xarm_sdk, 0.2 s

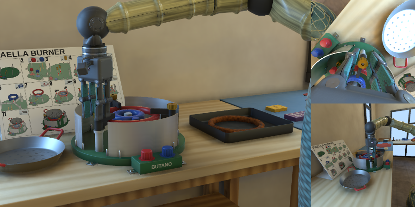R 710 245 117, 0 0 -100, 93 36 1, 31. Base. Camera -290 748 406, 80 -56 -24, -57 -82 0
arm.set_servo_cartesian([710.3, 244.9, 116.6, 179.7, -0.1, 111.1])
arm.set_gripper_position(238)
base.move(0.0, 0.0, 0.0)

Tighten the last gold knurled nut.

arm.set_servo_cartesian([715.9, 237.0, 116.4, 180.2, 0.1, 110.6])
arm.set_gripper_position(233)
base.move(-0.2, 0.0, 0.0)
